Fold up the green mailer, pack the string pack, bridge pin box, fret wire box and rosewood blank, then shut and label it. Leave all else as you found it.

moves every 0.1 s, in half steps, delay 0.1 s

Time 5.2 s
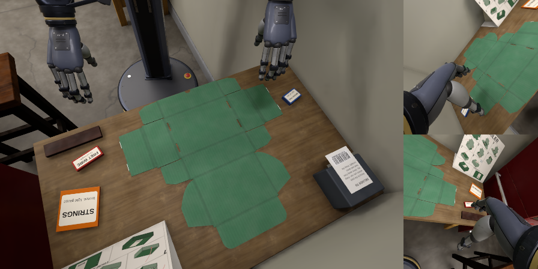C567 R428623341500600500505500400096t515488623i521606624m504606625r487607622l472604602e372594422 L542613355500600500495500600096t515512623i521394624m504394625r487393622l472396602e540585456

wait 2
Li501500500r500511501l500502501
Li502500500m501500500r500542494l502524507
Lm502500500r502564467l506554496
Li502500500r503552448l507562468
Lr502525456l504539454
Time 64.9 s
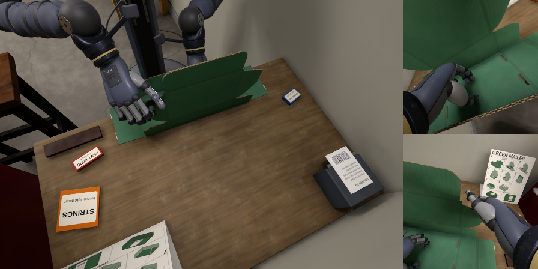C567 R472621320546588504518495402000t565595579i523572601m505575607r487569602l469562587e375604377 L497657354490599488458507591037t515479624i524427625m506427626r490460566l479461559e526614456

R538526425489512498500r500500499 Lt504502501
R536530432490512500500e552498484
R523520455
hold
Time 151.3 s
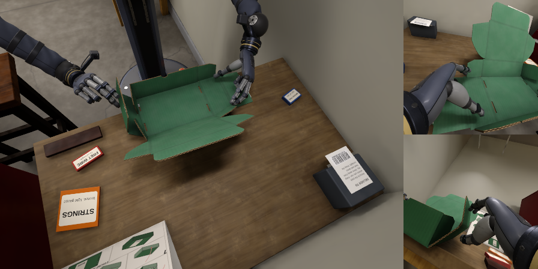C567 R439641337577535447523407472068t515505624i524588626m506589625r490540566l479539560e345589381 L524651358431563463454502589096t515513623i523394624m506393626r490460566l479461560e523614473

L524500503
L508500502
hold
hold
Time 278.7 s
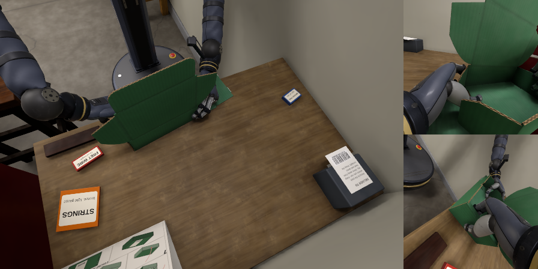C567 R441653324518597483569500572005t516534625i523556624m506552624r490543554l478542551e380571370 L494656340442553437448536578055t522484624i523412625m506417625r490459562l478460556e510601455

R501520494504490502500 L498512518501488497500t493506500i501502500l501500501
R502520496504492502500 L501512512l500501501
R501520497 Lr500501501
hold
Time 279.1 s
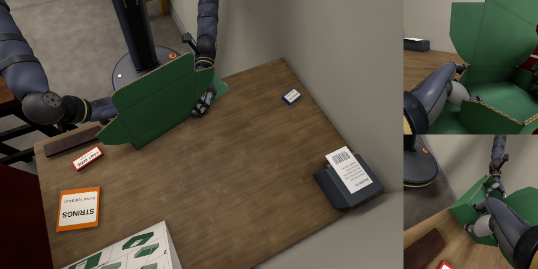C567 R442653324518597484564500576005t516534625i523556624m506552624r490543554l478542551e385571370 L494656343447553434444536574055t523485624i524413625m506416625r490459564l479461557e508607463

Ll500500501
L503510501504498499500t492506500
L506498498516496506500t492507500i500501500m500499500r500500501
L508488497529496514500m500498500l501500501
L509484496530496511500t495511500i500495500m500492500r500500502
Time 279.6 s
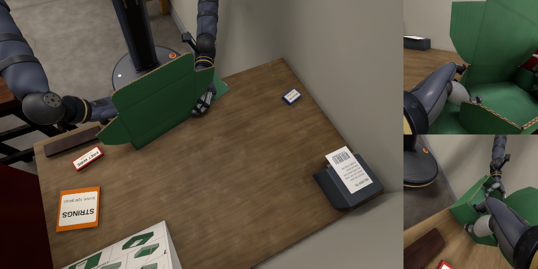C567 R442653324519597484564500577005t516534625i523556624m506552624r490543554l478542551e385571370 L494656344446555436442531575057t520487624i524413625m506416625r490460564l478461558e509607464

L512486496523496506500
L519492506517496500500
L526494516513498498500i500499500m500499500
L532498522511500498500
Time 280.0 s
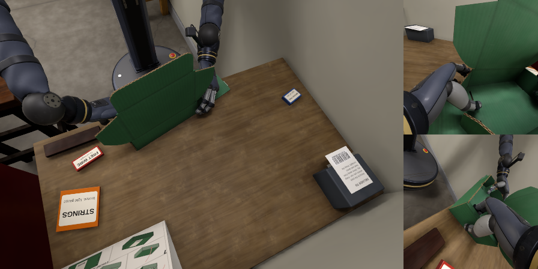C567 R442653323518597485564500576005t516534625i523556625m506552624r490543554l478542551e386571370 L496653345445562444438514577073t515497624i524409625m506409625r490460566l479461559e515605466

L532498522509500496500
L531498520510500493500
L527498518510500493500t501494500i500506500m500504500
L524500510510498493500t501493500m500505500
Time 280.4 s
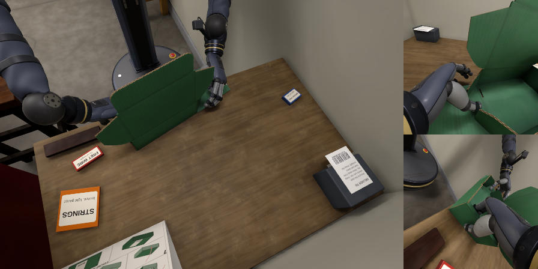C567 R442653323518597484564500576005t516534625i523556625m506552624r490543554l478542551e386571370 L503651351448568449438511578074t514498624i524409625m506409625r490460566l479461559e522604471

L524502503511498495500t500493500i500506500m500505500
L522504490513494501500t500496500i500504500m500505500
L521506478513488505500t500494500i500504500m500503500r500500499
L515504473512490506500t501482499i499509500m500508499r500500498l500500498
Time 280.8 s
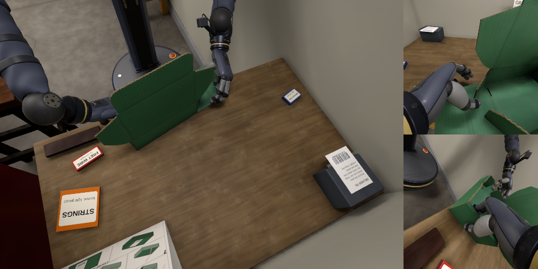C567 R442653323518597485565500576005t516534625i523556625m506552624r490543554l478542551e386571370 L508651353451573453436506577061t515491624i524415625m506414625r490460566l479461559e525602472

L508504473508494509500t500497500i500502500m500501500r500499500l500500501
L496504476500500510500t501486499i499509500m500509499r500500499l500500499
L483506483494506512500t499503501i500502501m500503501r500500501l500500501
L477506484491508511500t500499500i500502500m500501500
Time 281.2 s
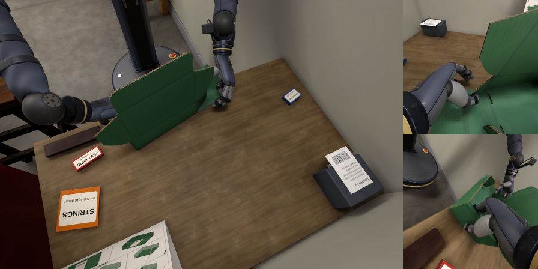C567 R442653323518597485564500576005t516534625i523556625m506552624r490543554l478542551e386571369 L509651348448572454433499574045t515481624i523421625m506420625r490460565l479461559e524601466

L479506483491508511500t499505501m500500501
L478506482491508511500m500501500
L484506480492506510500i500501500m500503500
L485508481496504508500
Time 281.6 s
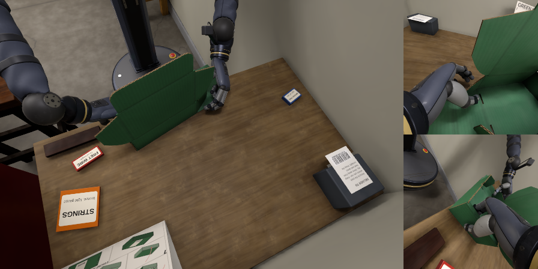C567 R442653323518597485565500576005t516534625i523556625m506552624r490543554l478542551e386571370 L504651345440564453438499578043t515482625i523424625m506423625r490460566l479461559e525598463

L489506484496504505500t500497500i500503500m500504500
L490506485496502505500t501492499
L494506487498500504500t500496500i500503500m500503500
L490506490499500503500t500494499i500503500m500503499
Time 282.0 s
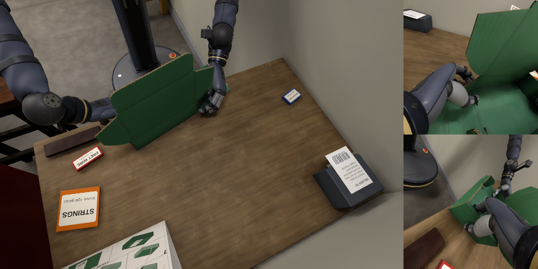C567 R442653323518597485564500576005t516534625i523556625m506552624r490543554l478542551e386571369 L501652342436559452440499580038t515480625i523426625m506427625r490460566l479461559e526594458

L490504490499500503500t501486497i500508499m500508498r500500497l500499498
L490504490t500497500i500504500m500504500r500500501l501500500
L493504490t500492498i500504499m500504499r500500499l500500499
L496506491t499504502i500501501m500500502r500500502l500501501
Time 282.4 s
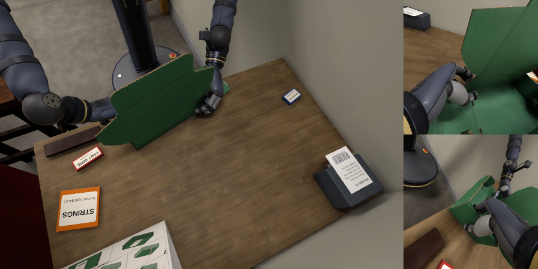C567 R442653323518597485565500576005t516534625i523556625m506552624r490543554l478542551e386571370 L498652341434558451440499580021t516469623i523432625m506433624r490460564l479460558e525594456

L496506491t500498500i500502500m500502500r500499500
L496504491t501487496i499507498m500507498r500499498l500500499
L497506492t500499500i500501500m500501500r500500501l501500501
L498506494t501490497i500506499m500506498r500500499l501499499
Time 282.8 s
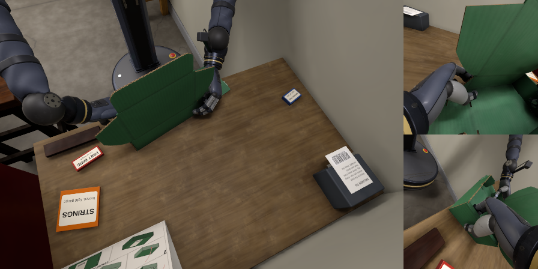C567 R442653323518597485564500576005t516534625i523556625m506552624r490543554l478542551e386571370 L497652340434558451440499580017t515467623i523435625m506435624r490459565l478461559e523594455

Lt502484494i499510497m499510496r500500497l501499498
Lt502481492r500500497l501500497
Lt501490496i499507498m500508498r500500497l500500497
Lt498519505i501495502m501495503r500500502l500500502
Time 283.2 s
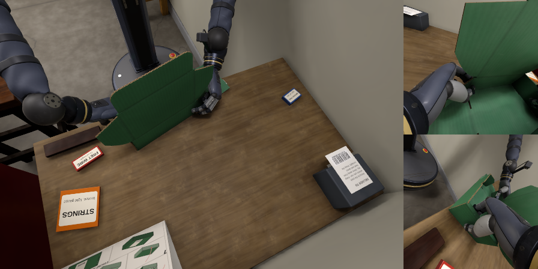C567 R442653323518597485564500576005t516534625i523556624m506552624r490543554l478542551e386571369 L497652339434558451440499580000t517454619i523441623m506440623r490459563l479460557e523594455

Lt498522506i501494502
Lt498522506i502494503m500494503l500500504
Lt500506502i501498501m500498501r500500502l500500502
Lt500497500i500501500
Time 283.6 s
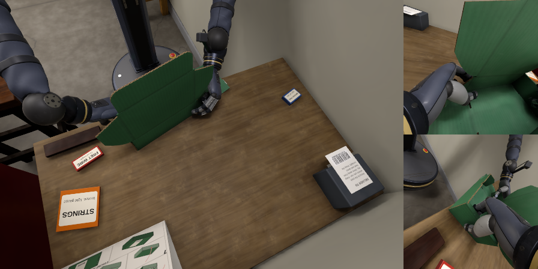C567 R442653323518597484564500576005t516534625i523556625m506552624r490543554l478542551e386571369 L497652340434558451440499580023t515474625i524435626m507436626r490459565l479461559e523594455

Lm500501499
hold
hold
L501504497500498500500t500507500i500493500m500493500
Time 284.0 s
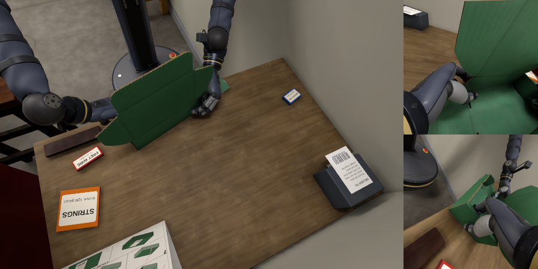C567 R442653323518597485564500576005t516534625i523556625m506552624r490543554l478542551e386571369 L497652340434558451440499580020t515471625i524436626m506436625r490459566l479461560e523594455

L502504499499496498500t500513500i500486500m500486500
L503504501499496498500
L507504503501494497500
L507504507502494499500m500498500
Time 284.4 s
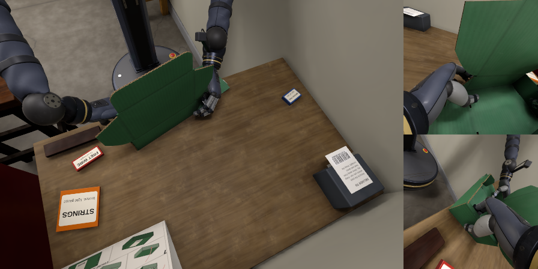C567 R442653323518597485564500576005t516534625i523556625m506552624r490543554l478542551e386571370 L497652340436558449438500578042t515481625i524424626m506424625r490459566l479461560e520598457

L510506510502494499500
L517504517502494496500
L521504524505496494500
L528502530507496493500
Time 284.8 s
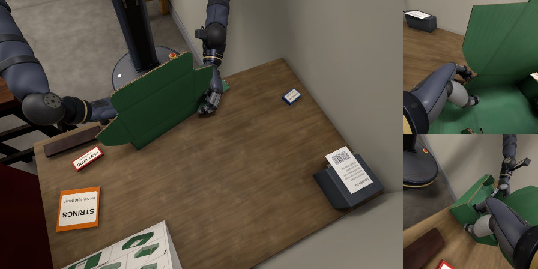C567 R442653323518597485564500576005t516534625i523556625m506552624r490543554l478542551e386571370 L499652343439560447434500576047t515484625i524422626m506422625r490459566l479461560e517603464

L529502531509494492500
L528502530510492490500
L526502523510490490500
L526502521510488490500
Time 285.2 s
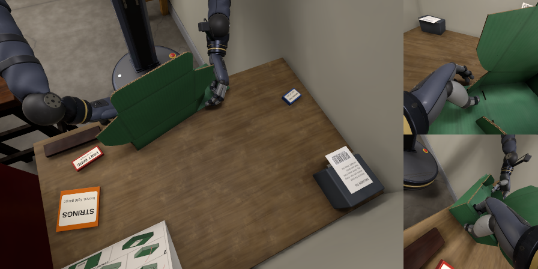C567 R442653323518597485564500576005t516534625i523556625m506552624r490543554l478542551e386571369 L505652351446567449431500573047t515484625i524422626m506422625r490459566l479461560e516607472

L527504518510490490500
L526504509507494493500
L526504499505496497500
L526506489
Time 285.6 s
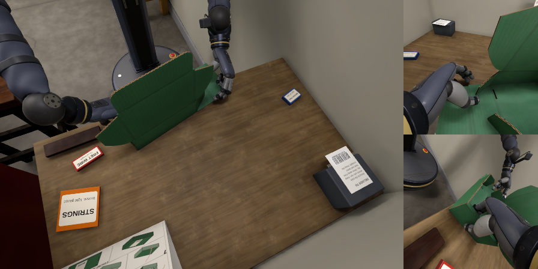C567 R442653323518597485564500576005t516534625i523556625m506552624r490543554l478542551e386571370 L511652355454573450426501567047t515484625i524422626m506422625r490459566l479461560e515609476

L525506480
L516504484
hold
hold
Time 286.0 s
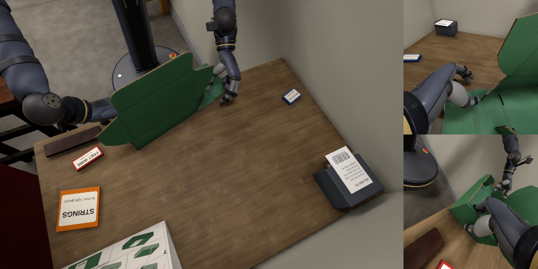C567 R442653323518597485564500576005t516534625i523556625m506552624r490543554l478542551e386571369 L516653353455574450426500567047t515484625i524422626m506422625r490459566l479461560e517607473

hold
hold
L501504494
L502506492
L502506492
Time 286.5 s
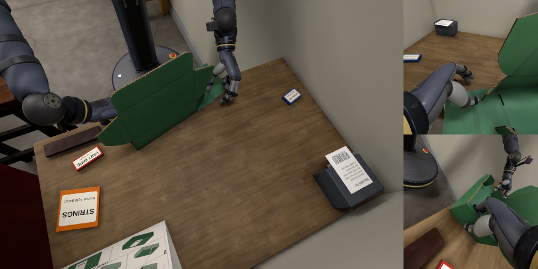C567 R442653323518597485564500576005t516534625i523556625m506552624r490543554l478542551e386571370 L516653353455574450426500567047t515484625i524422626m506422625r490459566l479461560e517607473

L502506492
L501504494
hold
hold
L506502484
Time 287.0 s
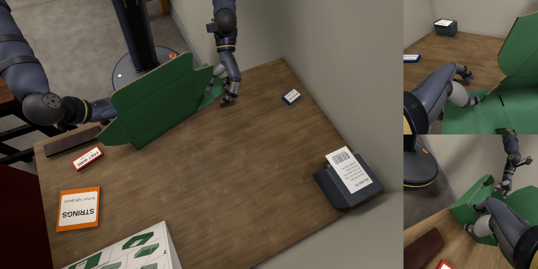C567 R442653323518597485564500576005t516534625i523556625m506552624r490543554l478542551e386571369 L516653353455574450426500567047t515484625i524422626m506422625r490459566l479461560e517607472

L511502473500502500500
L510502472498502501500
L505502475497500502500
L494504480495500506500
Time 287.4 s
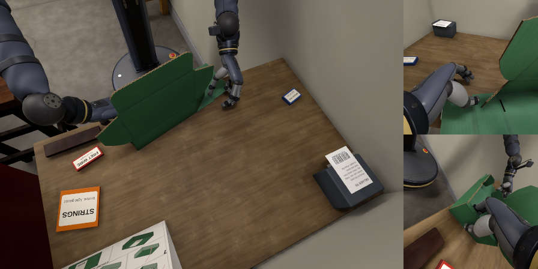C567 R442653323518597485564500576005t516534625i523556625m506552624r490543554l478542551e386571369 L518653349454573450426500567047t515484625i524422626m506422625r490459566l479461560e517605469

L487504485491500508500
L480506489491502508500
L475504493495504506500
L472504495496508505500
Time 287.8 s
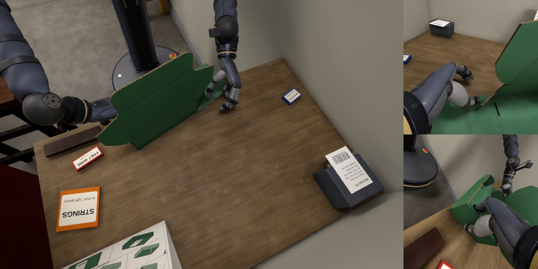C567 R442653323518597485565500576005t516534625i523556625m506552624r490543554l478542551e386571370 L515653346450568446427500568047t515484625i524422626m506422625r490459566l479461560e516605467

L469504494496512505500t500499500i500502500m500502500
L470504492498512504500
L472502490498512504500m500501500
L471502486496512505500
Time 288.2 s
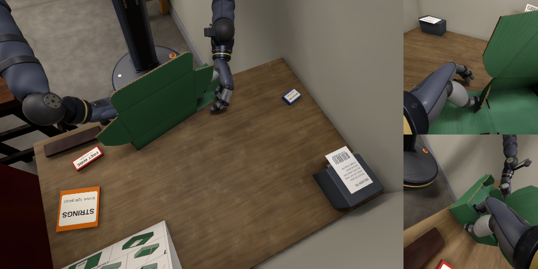C567 R442653323518597485564500576005t516534625i523556625m506552624r490543554l478542551e386571370 L508653346444565448432500573044t514483625i524423626m506424625r490459566l479461560e518604466

L475504481496512505500t501499499i500501500m500501500
L478504479496510505500
L485504481498506504500t501497500i500503500m500503500
L487504485498502504500t501493499i500504499m500503499l500500499
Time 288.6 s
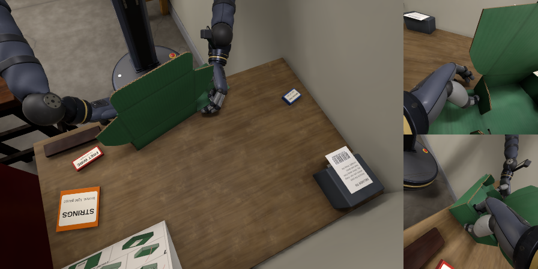C567 R442653323518597485565500576005t516534625i523556625m506552624r490543554l478542551e386571370 L502653343438561451438501579043t514482624i524424626m506424625r490459566l479461560e522599461

L488504486498502504500t502484497i499508498m500506498r500500497l500500497
L491506487t503473493i499513497m499512496
L495506489499500503500t503473492i498513497m499513496l501500497
L493504490t503474490i499514497m499513496r500500497l501499498
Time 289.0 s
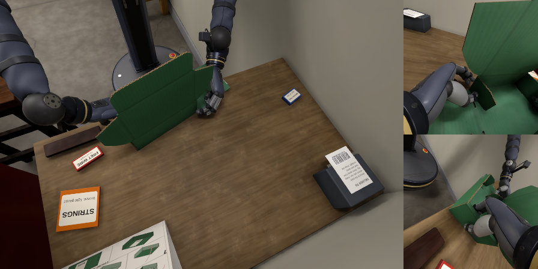C567 R442653323518597485565500576005t516534625i523556625m506552624r490543554l478542551e386571370 L499653341436559451440500580022t515469622i523433624m506431623r490459564l479461557e523596457

L493504490t502488496i499508498m500506499l501499498
L489504491t501491497i499511497m500508498r500500497l500500498
L486504490500500500500t501492498i499511497m500508499r500500497l500500498
L486506490t501493498i499510498l500500498
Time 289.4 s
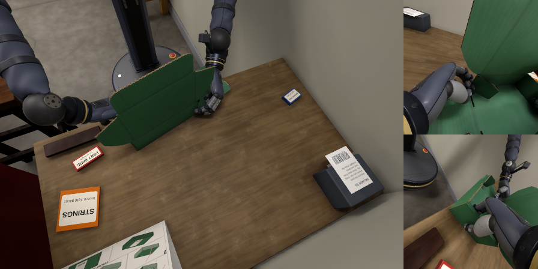C567 R442653323518597485565500576005t516534625i523556625m506552624r490543554l478542551e386571369 L499653340435558450439500579000t516454618i523439623m505440621r491459561l479460555e522595455

R498518501 L482506491t501495499i500507499m500505500r499499497l500499498
Lt501500500i500504499m501502500l500499498
L480504492t500504502i500502500m501500501
R499518503 Lt500507503i500501500m501499501r500499499l500499499
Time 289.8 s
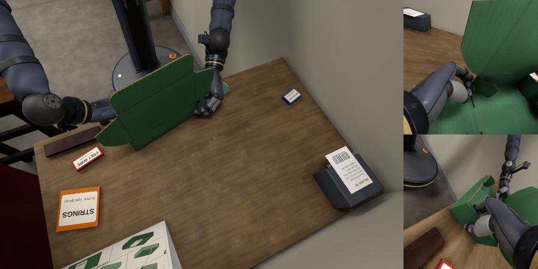C567 R442653323518597485565500576005t516534625i523556624m506552624r490543554l478542551e386571369 L499653339436558450438501579000t515455619i523441624m505441623r490459557l479459552e521596455

Lt500508503i500499500m500498501
Lt501506502i500499500m500499500r500499500
R501518504 L494504499t502505501i500499500m500499500r500500502l501501502
Lm500499500r500500503l501501503
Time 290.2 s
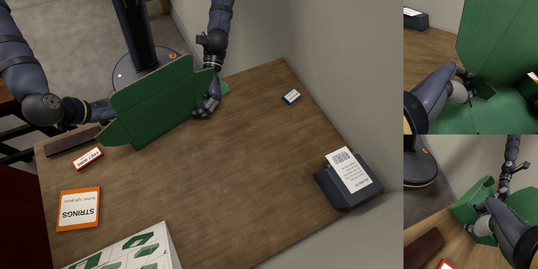C567 R442653323518597485565500576005t516534625i523556625m506552624r490543554l478542551e386571369 L497653338435558450439500579011t514464623i523438625m506438624r490458557l478458551e520596454

Lt501503501r500501504l501501503
L498504497t501500500l500501503
Lt501495499i500502500m500503500r500500501l500501501
Lt502492498i500503499m500503499r500499498l500500498
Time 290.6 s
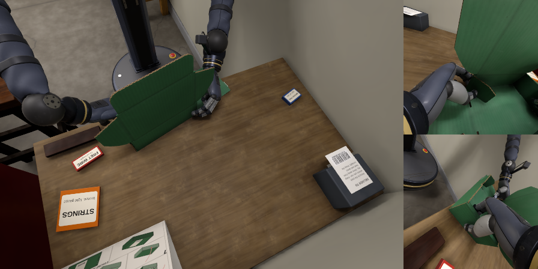C567 R442653323518597485565500576005t516534625i523556625m506552624r490543554l478542551e386571369 L497653339435558450439500579017t515468624i524437625m506436624r490459561l479460555e520596454

Lt502494498
Lt501497499m500502499r500499497
Lt501499500i499502500l500499499
Lt501497500
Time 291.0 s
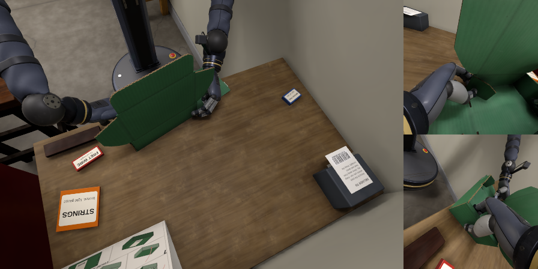C567 R442653323518597485565500576005t516534625i523556625m506552624r490543554l478542551e386571369 L497653339435558450439500579012t516464622i524437625m506437624r490458559l478460553e520595454

Lt501496499i499503500m500503499l500499499
Lt501497499i500502499m500502499r500500499
L501504494t500499500i500501500m500501500
L503504493t500502500i500499500m500499500r500500501l500501501
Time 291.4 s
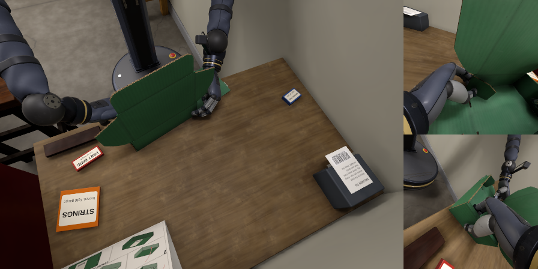C567 R442653323518597485565500576005t516534625i523556624m506552624r490543554l478542551e386571369 L497653339435558450439500579011t516464623i523437625m507437624r490458557l478459552e520595454

L506502491500502500500t500503500i500497500m500497500r500500501
L513500491t500504500i500496500m500496500
L519500492502500499500t500505500i500495500m500495500
L519502496t500515501i500488501m500488501r500500502l501501502
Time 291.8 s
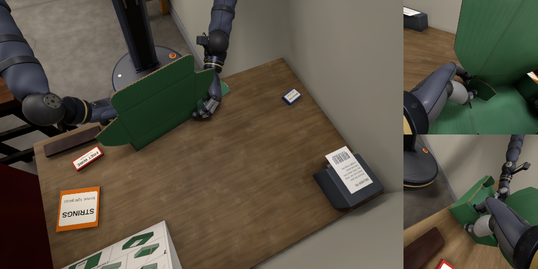C567 R442653323518597485565500576005t516534625i523556625m506552624r490543554l478542551e386571369 L498653338435558451440501580018t515468623i523435625m507434624r490458558l478459553e524590450

L520502498502500499500t500520500i500487500m500487500l501501504
L519502496t500512501i500497500m500498501r500503504
L503502498503500501500t500515500i500495500m500495501r500502504l500500503
L504500502503498498500t500513500i500494500m500495501r500501504e487544538
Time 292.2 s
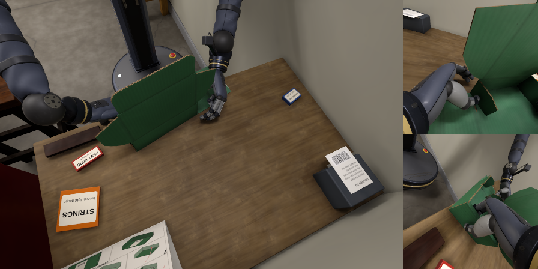C567 R442653323518597485565500576005t516534625i523556625m506552624r490543554l478542551e386571369 L502653338435558451440501580048t515486624i523423625m507423625r490458561l479461556e527585448

L518500509505496497500m500493500r500499503l500500502e480562552
L528500510505494497500t500504500r500500502
L522500507502494496500t500495500r500500502
L516498513504492495500t500492501l501500501
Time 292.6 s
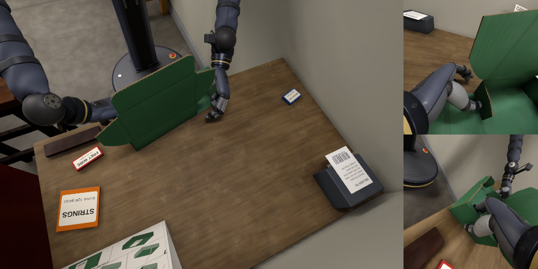C567 R442653323518597485565500576005t516534625i523556625m506552624r490543554l478542551e386571369 L505652340438561451438499578065t515498624i523417625m507418626r490459565l478461558e524594456

L520496522507488493500
L524494527509484489500t500500501i500496500m500496500
L516494533513486486500t500504500i500495500m500494500
L503494539515488483500
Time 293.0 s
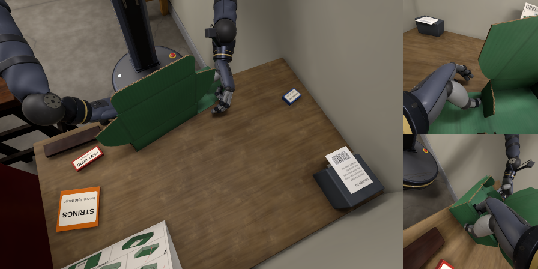C567 R442653323518597485565500576005t516534625i523556625m506552624r490543554l478542551e386571369 L509651344446567449431499573059t515491625i523416625m507417626r490460566l479461559e519603465

L492494545518490480500
L485494549522492480500
L478496549521494481500
L470498548517498483500e497510527
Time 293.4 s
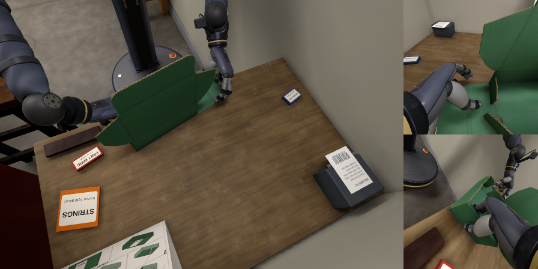C567 R442653323518597485565500576005t516534625i523556625m506552624r490543554l478542551e386571369 L509650355460580455425500567068t515495625i523412625m507412626r490460566l479461559e513609474

L455500548516502484500e510504525
L442502550514504485500e501506526
L429504549511506488500e482512527
L423502546509508489500e474514523
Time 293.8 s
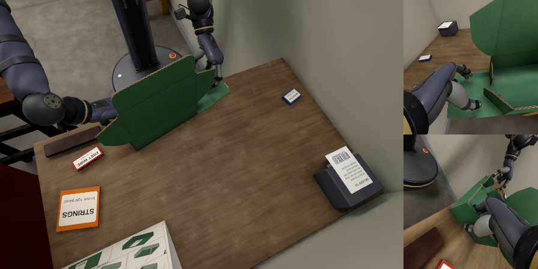C567 R442653323518597485565500576005t516534625i523556625m506552624r490543554l478542551e386571369 L501649367471589464425502566068t515495625i523412625m507412626r490460566l479461559e512611480

L430502536509508492500
L444504524507508493500
L462504505505508497500
L477506484502510499500
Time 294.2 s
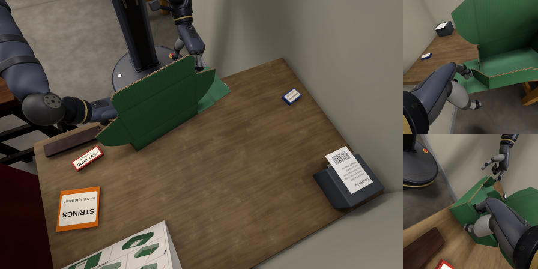C567 R442653323518597485565500576005t516534625i523556625m506552624r490543554l478542551e386571369 L487649376476592470428504570068t515495625i523412625m507412626r490460566l479461559e507614484

L489506466498510501500
L492508457499510503500t500499500i500501500m500502500
L492508457499510503500t500496500i500502500
L492506464501510502500t501488500i500506500m500506499r500500498l500500498
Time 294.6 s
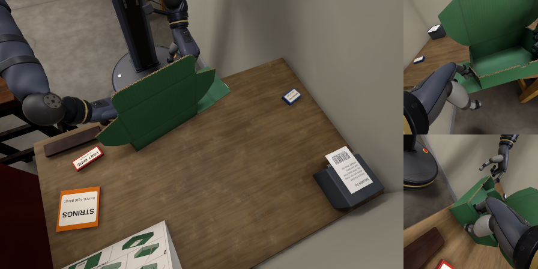C567 R442653323518597485565500576005t516534625i523556625m506552624r490543554l478542551e386571369 L483650371474592472434504575067t515495625i523413625m507412626r490460566l479461559e506613479

L490502471503508501500t501476498i500511500m499511498r500500497
L489502476504506502500t502469494i499516498m499516496l500500497
L486504480504506502500i500515498m500515497r500500497
L488502482504504499500t499511501i501499500m500499502r500500502l500500502
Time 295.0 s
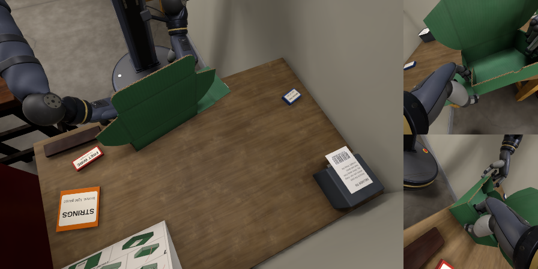C567 R442653323518597485565500576005t516534625i523556625m506552624r490543554l478542551e386571369 L481651365471592475438501579035t516474623i523423625m506423624r490460564l479460557e505611473

L488500482t500520503i502493501l500500502
L487502485t500520503i501494501m500495502r500500502
L488502489t500506501i501498501r500500501l500500501
L490502490t500495500i500498500m500502500
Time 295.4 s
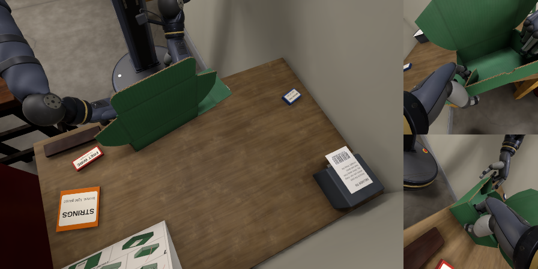C567 R442653323518597485565500576005t516534625i523556625m506552624r490543554l478542551e386571369 L478651362471593478440500580047t515485624i524422625m506423625r490460565l479460558e503611469

L490502490t500489499i500502500m500502500
L489502491t501480496i499509498m500507498r500500498l500500498e502496492
L493502493t502473493i499515498m500512497r500500497e503496493
L497502495t503468488i498518496m500515495l501500497
